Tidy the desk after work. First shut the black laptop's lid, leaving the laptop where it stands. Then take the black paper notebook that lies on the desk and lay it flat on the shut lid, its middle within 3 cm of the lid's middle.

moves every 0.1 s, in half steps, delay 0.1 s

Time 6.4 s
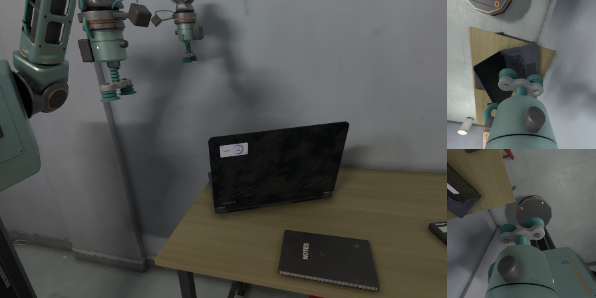C522 R452523373500600500471500404040e396460328 L472520474500600500529500596040e419452424

hold
R500504500 L500504500
R500514500e500514500 L500512500e500514500
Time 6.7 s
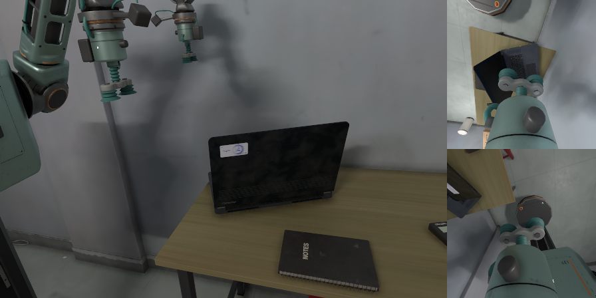C522 R452523373500600500471500404040e396460328 L472520474500600500529500596040e419452424

R500526500e499528501 L500526500e499528501
R500540500e500540500 L500540500e499540501
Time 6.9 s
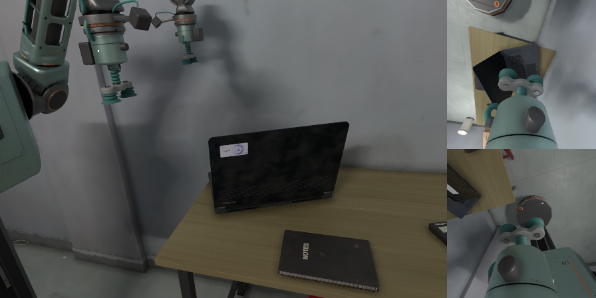C522 R452525373500600500471500404040e396461328 L472522474500600500529500596040e419453424

R500550500e503544497 L500550500e503544497
R500554500e506546494 L500552500e504546496
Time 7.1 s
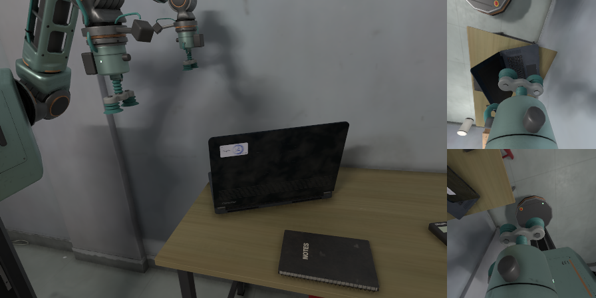C522 R452530373500600500471500404040e396465328 L472527474500600500529500596040e419457424

R499546499e503544497 L500548500e503544497
R499542499e500542500 L499542499e501544499
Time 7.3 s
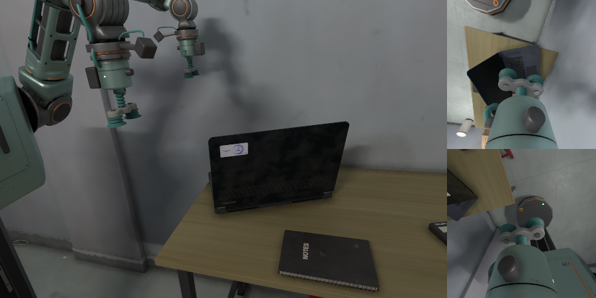C522 R452536373500600500471500404040e397470327 L472533474500600500529500596040e420462424

R500540500e499542501 L499540499e500544500
R500542500e500544500 L500542500e500544500
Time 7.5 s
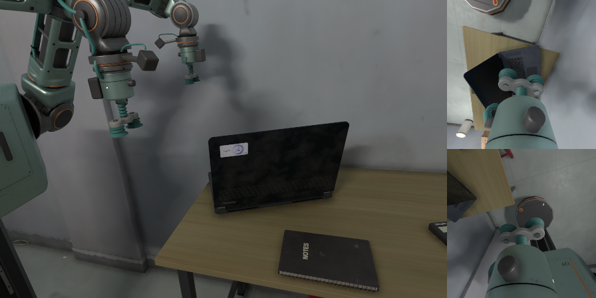C522 R452540373500600500471500404040e397474327 L472537474500600500529500596040e420466424

R500542500e500544500 L500542500e499542501
R500542500e500542500 L500542500e499542501
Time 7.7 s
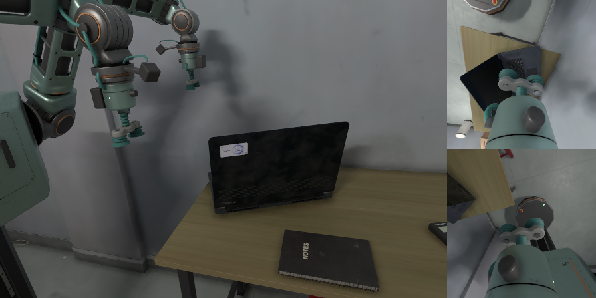C522 R452545373500600500471500404040e397479327 L472541474500600500529500596040e420471424

R500540500e499542501 L500540500e499542501
R497540500e499542501 L500542500e500542500
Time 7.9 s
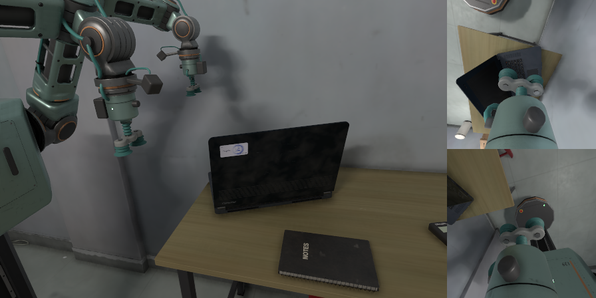C522 R452548373500600500471500404040e397483327 L472545474500600500529500596040e420475424

R497542500e500542500 L500542500e500542500
R500542500e500542500 L499542499e500542500
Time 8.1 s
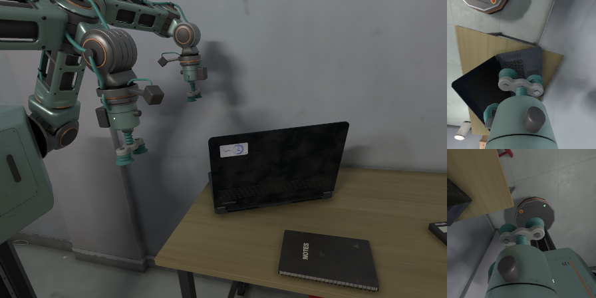C522 R452553373500600500471500404040e397488327 L472550474500600500529500596040e420480424

R501540499e499542501 L499540499e497542500
R500530500e494540506 L500530500e493540504
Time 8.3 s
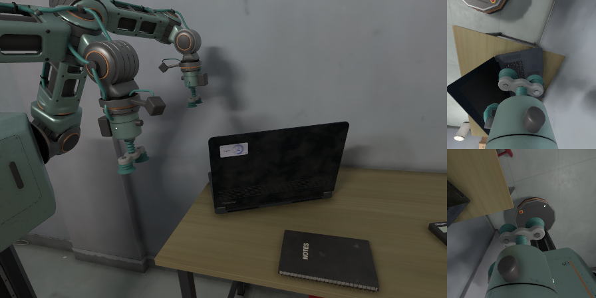C522 R452558373500600500471500404040e397492327 L472555474500600500529500596040e420484424

R499516501e494524506 L500516500e496524504
hold
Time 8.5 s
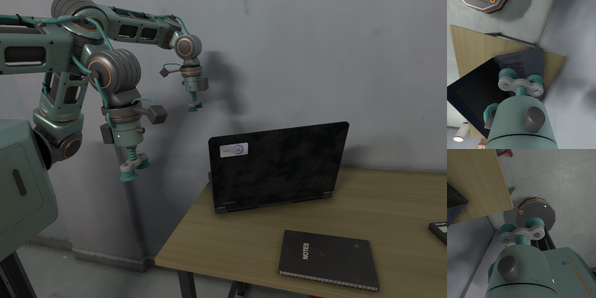C522 R452561373500600500471500404040e397496327 L472558474500600500529500596040e419488424

hold
R500502497
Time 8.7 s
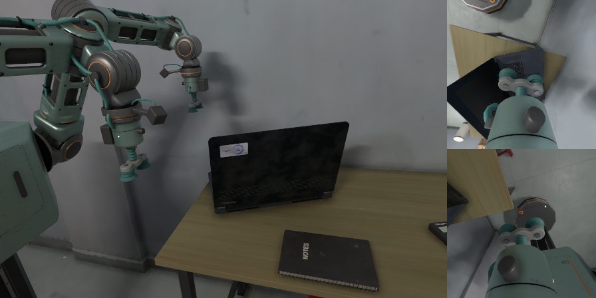C522 R452561373500600500471500404040e396497328 L472558474500600500529500596040e419489424

hold
hold
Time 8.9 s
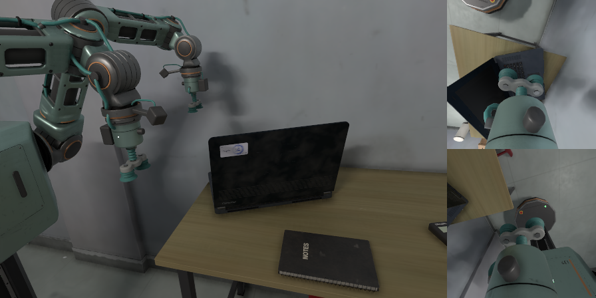C522 R452561373500600500471500404040e396497328 L472558474500600500529500596040e419489424

L513496487503502500500
L528492469507502499500
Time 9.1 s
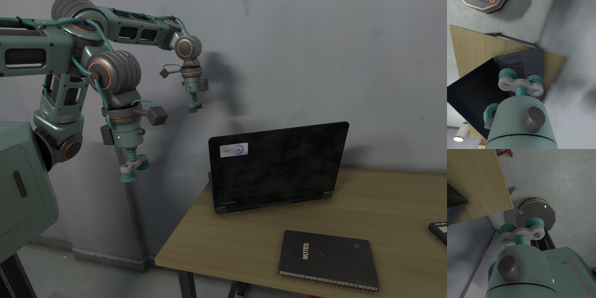C522 R452561373500600500471500404040e396497328 L472558474500600500529500596040e419489424

L547486448513504499500
L561484434516506499500
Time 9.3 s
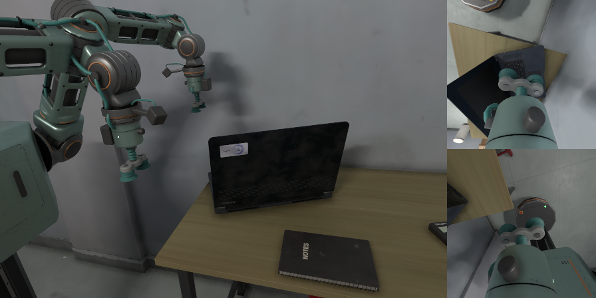C522 R452561373500600500471500404040e396497328 L476557470500600503530497595040e419490423

L568482427520506497500
L571482424523508497500
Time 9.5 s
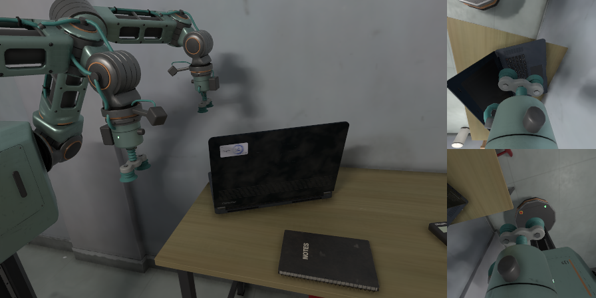C522 R452561373500600500471500404040e396497328 L483555463500600509532491594040e420491420

L574482421525508497500
L575484423525510497500
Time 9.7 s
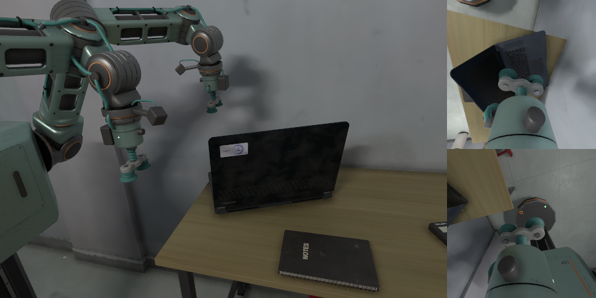C522 R452561373500600500471500404040e396497328 L491553455501598518535483592040e421493416

L575486423525510497500
L577486424527510496500
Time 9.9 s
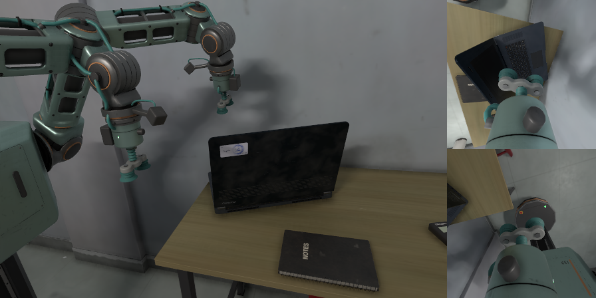C522 R452561373500600500471500404040e396497328 L499551447503596527538474589040e424496413

L577490424527510496500
L578494426527510496500
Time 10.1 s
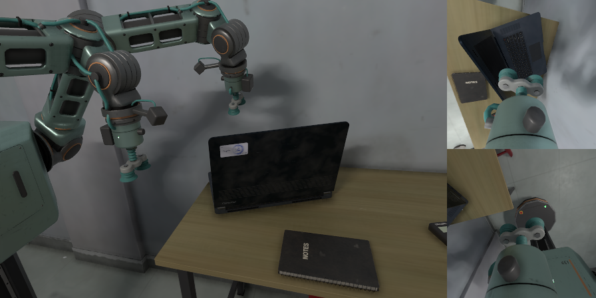C522 R452561373500600500471500404040e396497328 L507549439505593537540465584040e427499412

L582500427527510496500
L585508430527510496500
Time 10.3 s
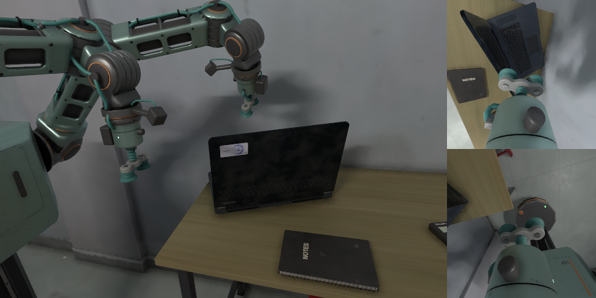C522 R452561373500600500471500404040e396497328 L516549432507589545543457579040e433504411

L585524435525510497500
L584540445524510496500
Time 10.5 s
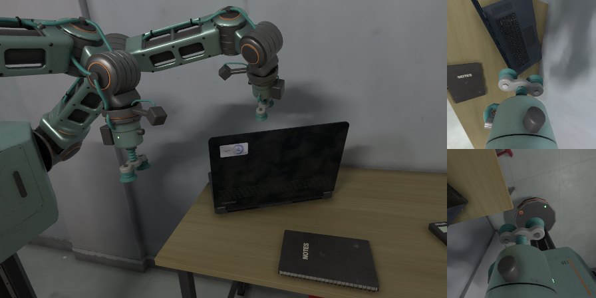C522 R452561373500600500471500404040e396497328 L524550425509584553545449574040e440512412

L568560469521508496500e566620510
L550572493517506497500e545596506
